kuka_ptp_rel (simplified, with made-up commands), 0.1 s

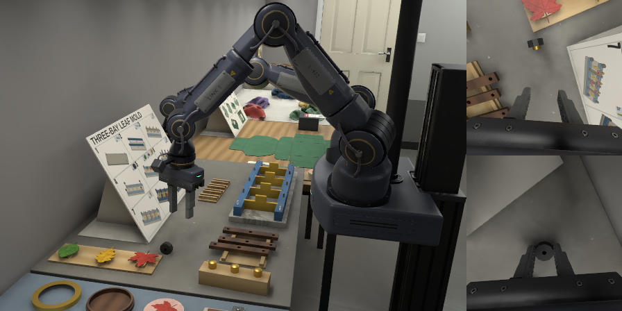R joints 1 76 0 39 -22 67 -53, 674 -192 19, 0 0 -100, 88 -48 0, 29. L joints -18 46 -37 95 9 42 50, 499 262 79, 0 0 -100, 90 -43 0, 44. Torso joints 589. Base. Camera 191 1263 570, 17 -94 -31, -98 -19 3

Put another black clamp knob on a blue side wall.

R: PTP_REL {A1 -0.01, A2 0.07, A3 0.00, A4 -0.12, A5 0.00, A6 0.07, A7 -0.01}
R: GRIP(0.0)
L: PTP_REL {A1 4.63, A2 -0.80, A3 2.10, A4 -3.13, A5 2.42, A6 5.08, A7 -2.33}
